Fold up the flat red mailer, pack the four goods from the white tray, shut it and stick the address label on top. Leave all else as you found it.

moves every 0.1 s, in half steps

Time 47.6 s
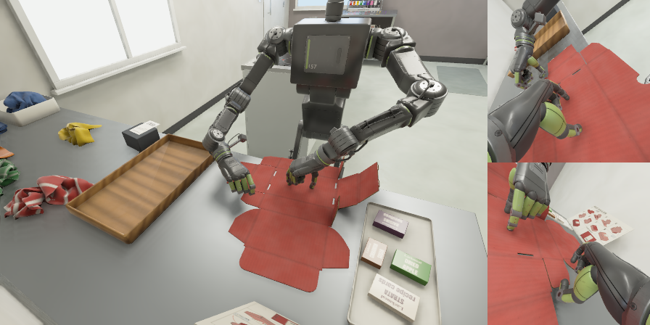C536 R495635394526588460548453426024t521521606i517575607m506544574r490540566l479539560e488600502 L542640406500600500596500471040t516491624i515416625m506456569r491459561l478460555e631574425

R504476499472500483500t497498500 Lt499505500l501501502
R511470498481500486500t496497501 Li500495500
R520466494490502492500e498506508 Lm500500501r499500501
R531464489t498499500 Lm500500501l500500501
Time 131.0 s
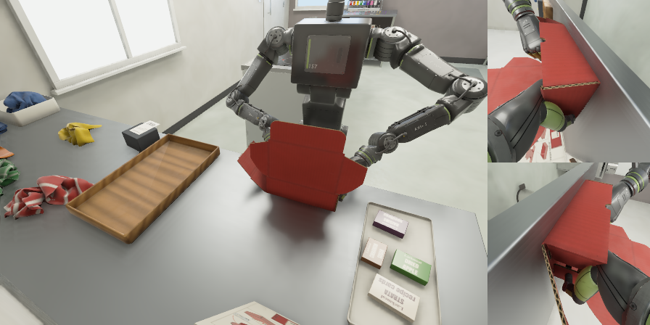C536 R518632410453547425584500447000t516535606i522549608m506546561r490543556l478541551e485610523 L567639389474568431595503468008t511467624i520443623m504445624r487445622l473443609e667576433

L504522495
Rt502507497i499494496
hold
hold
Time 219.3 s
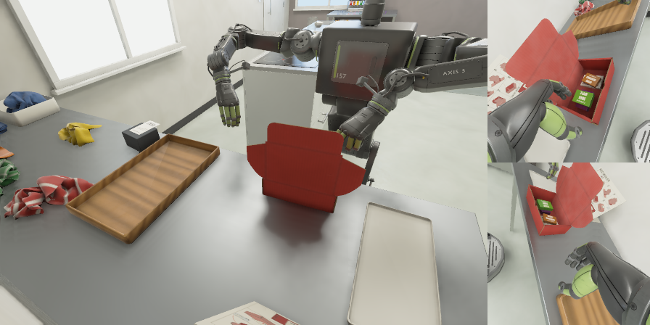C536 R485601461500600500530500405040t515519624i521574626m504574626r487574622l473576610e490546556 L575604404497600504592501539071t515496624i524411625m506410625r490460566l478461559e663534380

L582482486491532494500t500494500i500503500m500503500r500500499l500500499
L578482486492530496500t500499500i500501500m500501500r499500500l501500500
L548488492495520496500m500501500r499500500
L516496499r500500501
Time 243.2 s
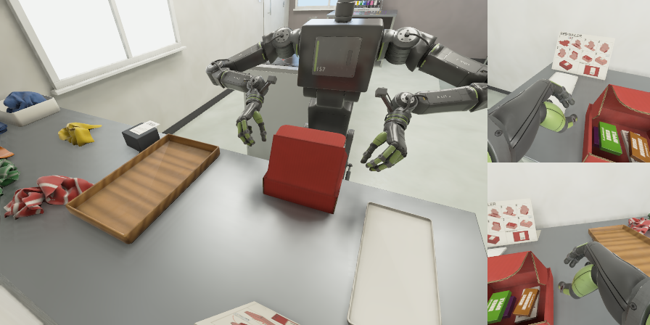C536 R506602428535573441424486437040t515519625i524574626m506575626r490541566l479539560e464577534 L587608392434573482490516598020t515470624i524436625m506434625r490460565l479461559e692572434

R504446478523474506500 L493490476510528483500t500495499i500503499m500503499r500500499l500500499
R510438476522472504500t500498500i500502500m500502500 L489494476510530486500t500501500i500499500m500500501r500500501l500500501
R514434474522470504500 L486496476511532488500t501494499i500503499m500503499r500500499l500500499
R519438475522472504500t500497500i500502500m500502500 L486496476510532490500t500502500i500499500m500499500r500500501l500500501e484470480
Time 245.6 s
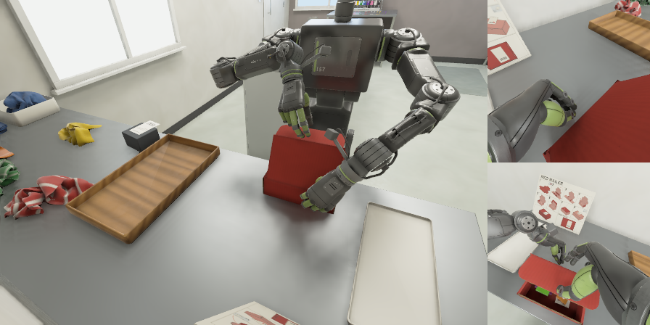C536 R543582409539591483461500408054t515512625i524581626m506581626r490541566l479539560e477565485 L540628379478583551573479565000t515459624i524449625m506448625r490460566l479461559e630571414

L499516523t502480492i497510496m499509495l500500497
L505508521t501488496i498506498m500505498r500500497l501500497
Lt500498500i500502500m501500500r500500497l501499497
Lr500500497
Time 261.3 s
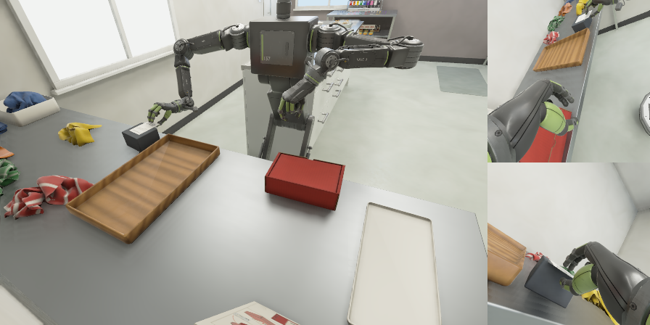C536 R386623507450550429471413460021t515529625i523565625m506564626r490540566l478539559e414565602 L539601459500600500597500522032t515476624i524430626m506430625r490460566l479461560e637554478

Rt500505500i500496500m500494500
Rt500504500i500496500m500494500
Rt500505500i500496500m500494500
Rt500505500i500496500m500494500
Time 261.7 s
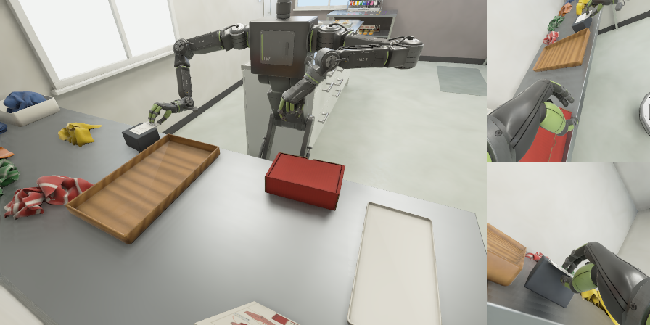C536 R386623507450550429471413459011t515534625i523561625m506557626r490540566l478539559e414565602 L539601459500600500597500522032t515476624i524430626m506430625r490460566l479461560e637554478

Rt500505500i500496500m500494500
Rt500505500i500496500m500494500
Rt500505500i500495500m500499499
R500496500t500506500i500495500
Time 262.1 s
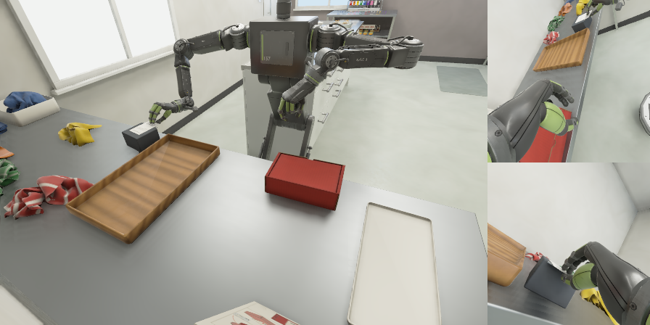C536 R386623507450550429471413460003t515538625i523556625m507555626r490540566l478539559e414565602 L539601459500600500597500522032t515476624i524430626m506430625r490460566l479461560e637554478

R500482500t500501499i500495500
R501466502t500503499i500499500m500498499
R503458505t500509497i499497498m499495498r500500499l501500499
R504454507t501515495i499495497m499493497r500500497l501500497
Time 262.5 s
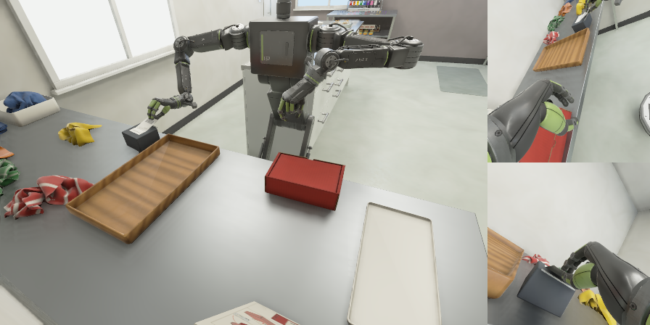C536 R386616507450550429471413459000t515541624i523554625m506553625r490540565l479539559e414563606 L539601459500600501597500522032t515476624i524430626m506430625r490460566l479461560e637554478

R508446512t502519493i498493497m499492496
R513440515t502517493r500500497
R515436519500500500500t502516494m500492496r500500497l501500498
R515432522i499492497l501501498
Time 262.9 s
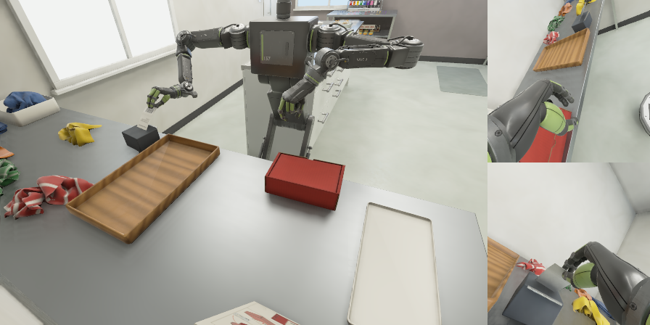C536 R389603511450550430471413459000t515543624i523554625m506553625r490540562l479540556e416558615 L539601459500600500597500522032t515476624i524430626m506430625r490460566l479461560e637554478

R516428523r500500497l500500498
R517432522t501515494r500500497l500500498
R512458514
R505486504i498493497r500501498l500501498
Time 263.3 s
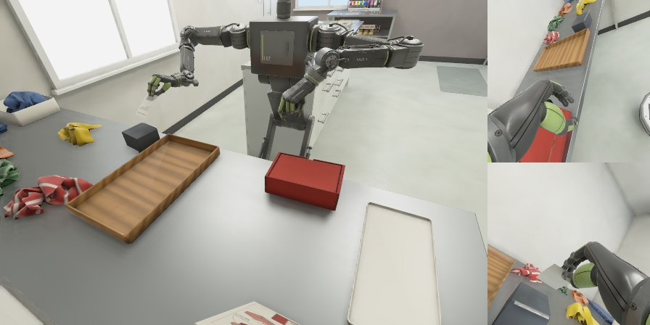C536 R391592514450550429472413459000t516542624i524553625m507553625r490540559l479540553e420554625 L539601460500600500597500522032t515476624i524430626m506430625r490460566l479461560e637554478

R502496499
hold
Rr500501499l500501498
hold
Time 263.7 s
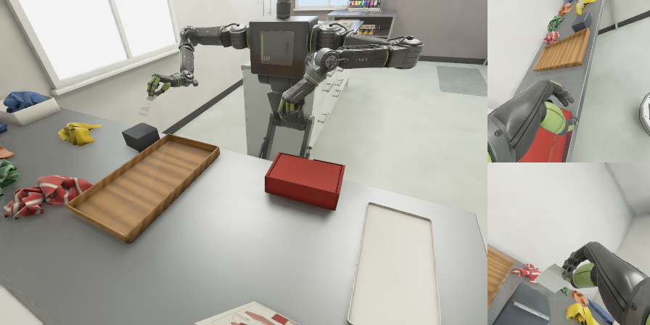C536 R391592514450550429472413459000t515542624i523553625m507553625r490541557l478541552e420554625 L539601459500600501598500522032t515476624i524430626m506430625r490460566l479461560e637554478

hold
Rr499501499
hold
hold
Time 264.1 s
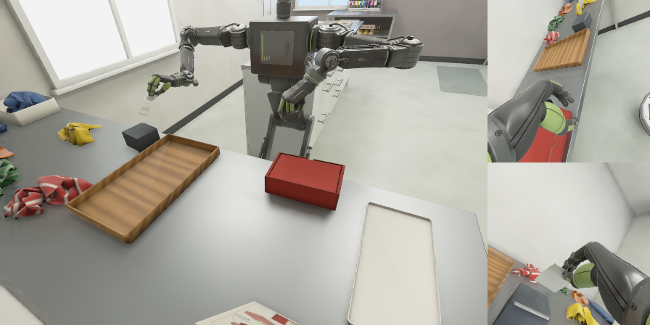C536 R391592514450550429472413459000t515542624i523553625m507553625r490542556l478542551e420554625 L539601459500600500597500522032t515476624i524430626m506430625r490460566l479461560e637554478

B500503500
L502498503 B500513500
B500526500
L512500497 B500539500
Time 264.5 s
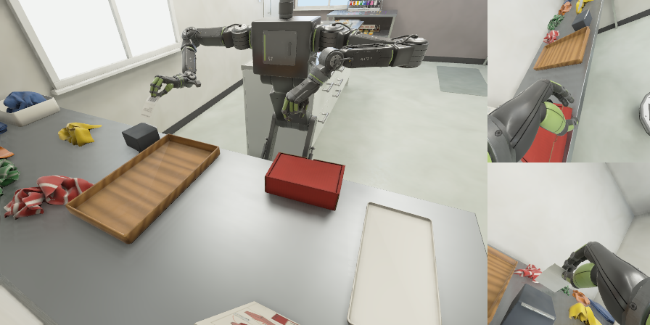C536 R397592511450550429471413459000t515542624i523553625m507553625r490542556l478542551e424554623 L545601457500600500598500522032t515476624i524430626m506430625r490460566l479461560e643554476

B500549500
R511494498500502500500 B500554501
B500556501
B500554500
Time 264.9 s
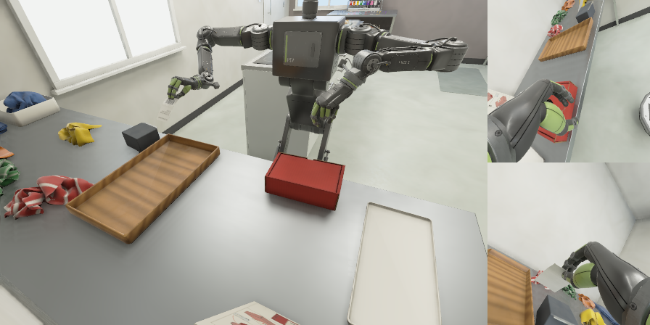C536 R421591499450550429471413459000t515542624i523553625m507553625r490542556l478542551e445554612 L569601445499600501597501523032t515476624i524430626m506430625r490460566l479461560e664554465

B500548500
R496500505 B499540500
B499528500
B500515500
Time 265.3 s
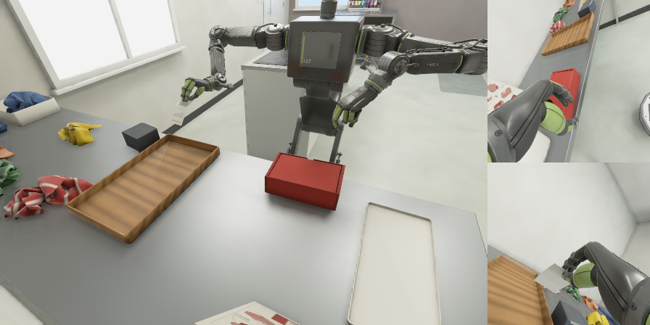C536 R435591492449550429471413459000t515542624i523553625m507553625r490542556l478542551e461554604 L583601438499600501597501522032t515476624i524430626m506430625r490460566l479461560e679554457

hold
hold
hold
hold
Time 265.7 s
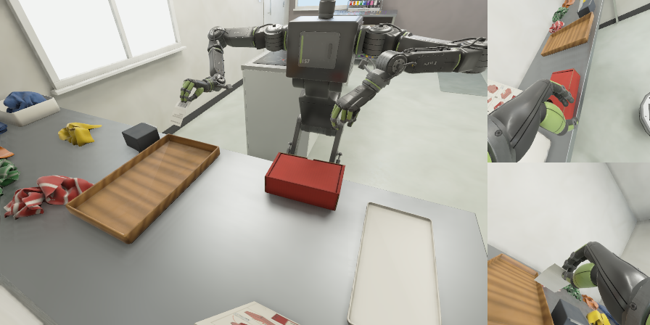C536 R433592493450550429471413460000t515542624i523553625m507553625r490542556l478542551e462554603 L581601438500600500597500522032t515476624i524430626m506430625r490460566l479461560e680554456

hold
hold
hold
Rm498491496r500501499
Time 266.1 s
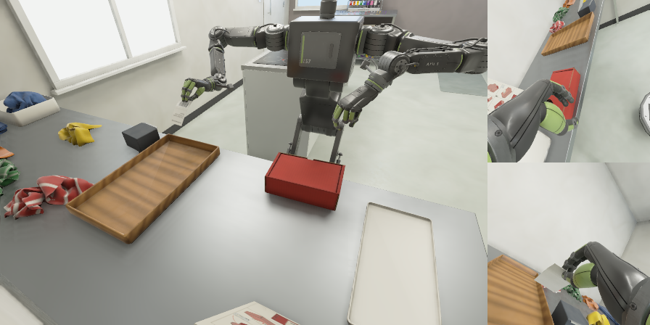C536 R434592492450550429471413459000t515542624i523553625m507553625r490542556l478542551e462554603 L582601438500600500597500522032t515476624i524430626m506430625r490460566l479461560e680554457

hold
hold
R534498479500498500500
R566498455
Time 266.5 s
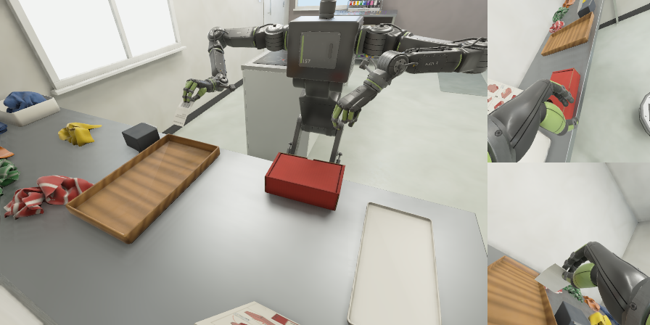C536 R439592489451550429471413459000t515542624i523553625m505552625r490543556l478542551e461554602 L582601438500600500597500522032t515476624i524430626m506430625r490460566l479461560e680554457

R578498445500496500500
R578498445500496500500
R575498447500496500500
R573498448500496500500
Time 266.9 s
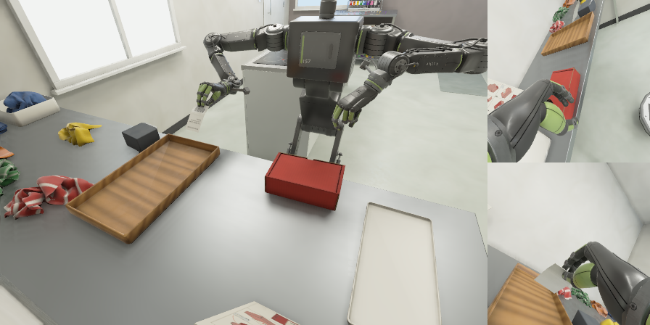C536 R456592476453550428472414458000t515542624i523553625m505552625r490543556l478542551e457559588 L582601438500600501597500522032t515476624i524430626m506430625r490460566l479461560e680554457

R575500447500496500500e487520417
R576500448498496501500e493522411
R575498447498496501500e497522413
R575500447500496500500e504526410
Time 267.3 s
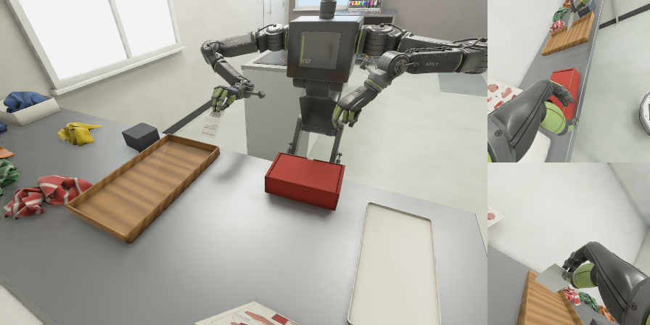C536 R472592464455550426474413458000t515542624i523553625m505552625r490543556l478542551e455563569 L582601438500600500597500522032t515476624i524430626m506430625r490460566l479461560e680554457

R575498447500496500500e509522410
R576498448500496500500e516522409 L499496496i500499500
R576498448500496500500e523522409 L489494462500502500500
R573500448500496500500e527522414 L477492426500506500500t500501500m500499500
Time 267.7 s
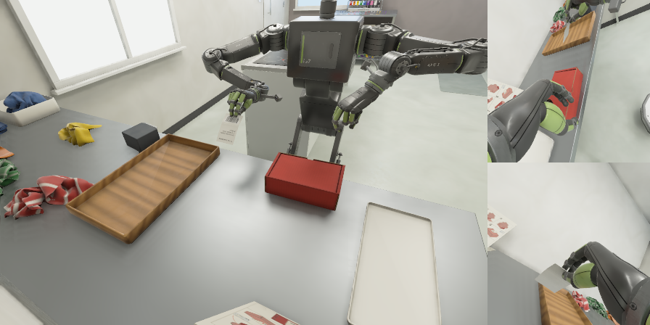C536 R489593453457550425475413457000t515542624i523553625m505552625r490543556l478542551e459568549 L581600432500600501598500521032t515477624i524430626m506430625r490460566l479461560e679554455

R572500446500496500500e532522418 L471492411500506500500i500499500
R573498448500496500500e538522421 L470490409498506501500t500502500i500499500
R575498450500496500500e542518423 L470488409498506501500m500499500
R575500450500496500500e547518427 L471490411497506499500i500499500m500499500
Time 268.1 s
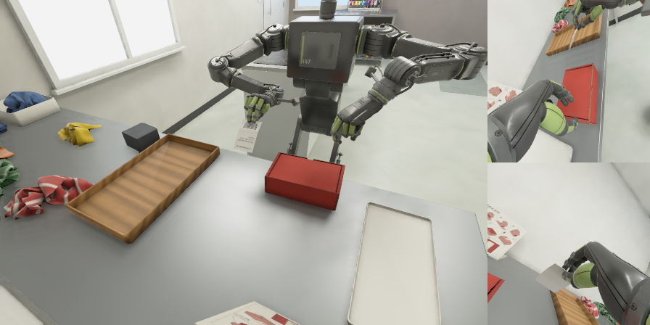C536 R506593440459550424476414456000t515542624i523553625m505552625r490543556l478542551e467573532 L574599411499600501599500516035t515478624i524429626m506429625r490460566l479461560e667555448

R575498450498494501500e551512429 L471490411497506499500
R573498451t500515494e553512435 L471490411500506500500t500501500i500498500m500499500
R573498451500496500500e558514439 L470490409500506500500i500499500
R573500451499496498500e560512442 L472490415497506499500
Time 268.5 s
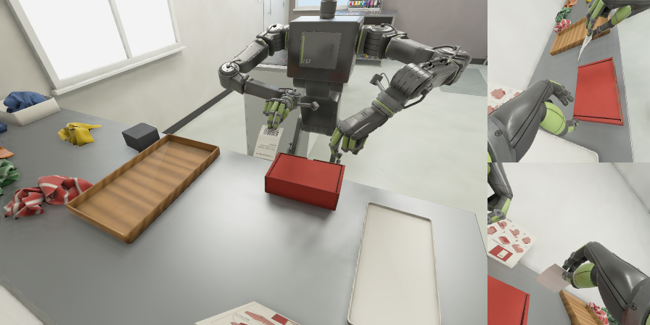C536 R522593428461550423478413455000t515542624i523553625m505552625r490543556l478542551e479576517 L568598390500600501599500511037t515479624i524427626m506428626r490460566l479461560e649555442

R572498449499496498500e562508446 L482492449
R571498452500496500500e564506452
R567502457500496500500e561506459
R561508461500496500500e557508466
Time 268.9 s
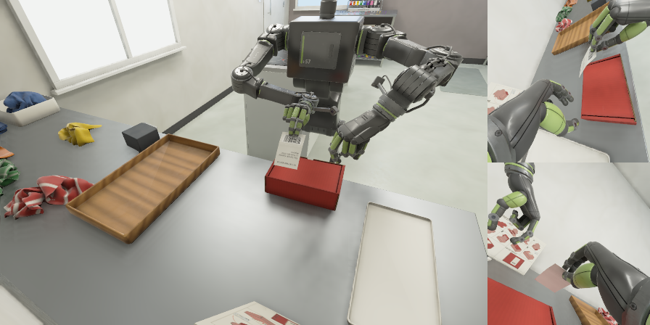C536 R538594417463550422479414454000t515542624i523553625m505552625r490543556l478542551e493578506 L567597386500600500599500510037t515479624i524427626m506427626r490460566l479461560e642554440

R546518471500496500500
R528522481
R513516491
hold
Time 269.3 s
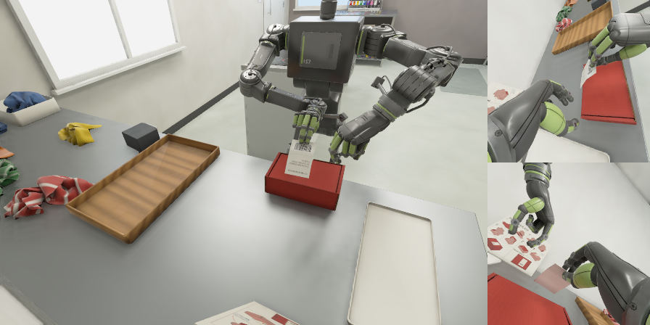C536 R544598413464550421479414454000t515542624i523553625m505552625r490543556l478542551e501581502 L566597386500600500599500510037t515479624i524427626m506427626r490460566l479461560e642554440

hold
hold
L499498503
hold
R497498502
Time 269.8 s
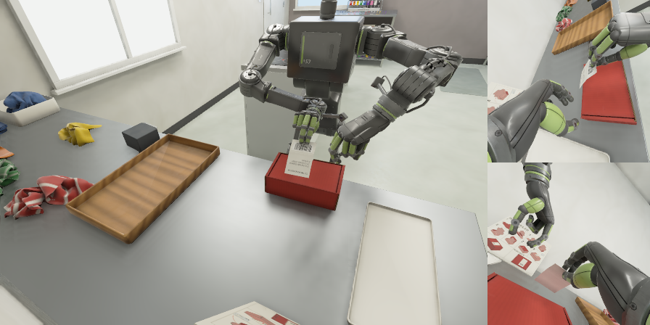C536 R544598413465550421479414454000t515542624i523553625m505552625r490543556l478542551e501581502 L566597386500600500599500510037t515479624i524427626m506427626r490460566l479461560e642555440

hold
hold
R498496504
hold
hold
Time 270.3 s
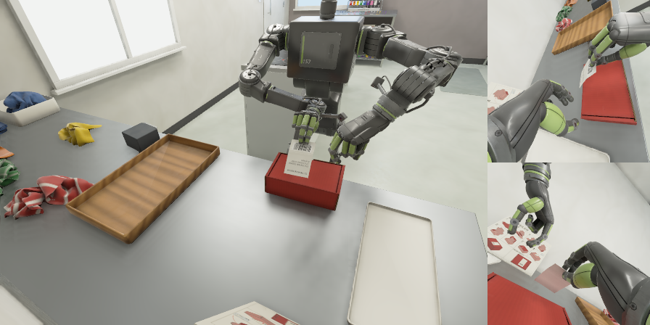C536 R543598413465550421479414454000t515542624i523553625m505552625r490543556l478542551e501581503 L566597386500600500599500510037t515479624i524427626m506427626r490460566l479461560e642555440

R503516515499498503500 L469512519
R507536524502496506500 L437526535
R506542527 L427530542
R508540526t499515494m500491495e511518505 L429530541
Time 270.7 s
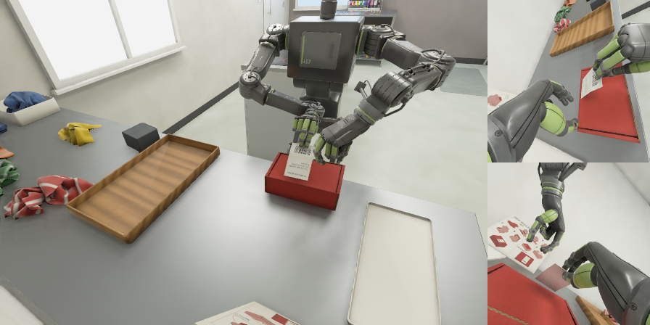C536 R544604416465550421482414453000t515542624i523553625m505552625r490543556l478542551e501584504 L556602391500600500599500510037t515479624i524427626m506427626r490460566l479461560e637557440

R511542527 L433538540
R511542524500502500500 L441544538
R510546522 L449550535
R507542517499502498500 L455550530
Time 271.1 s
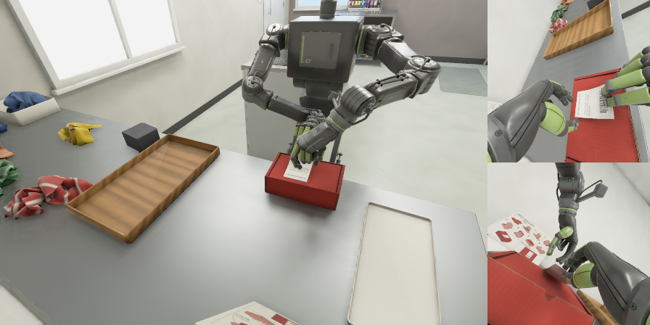C536 R547615421464550422482414453000t514542624i523553625m505552625r490543556l478542551e504590506 L542612399500600500599500510037t515479624i524427626m506427626r490460566l479461560e629562440

R503524512 L471548522e479518505
R500506507 L486540512
L494532506
L498530504
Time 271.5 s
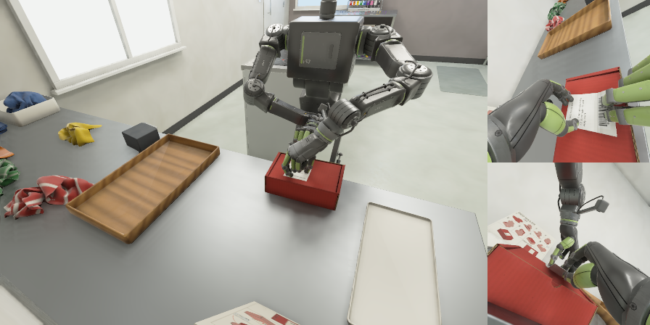C536 R547618422464550422481414453000t514542624i523553625m505552625r490543556l478542551e505592507 L538622402500600500599500510037t515479624i524427626m506427625r490460566l479461560e626566441

L499516503
Lm500498500
L501514502502498499500i500498500
Lm501497501
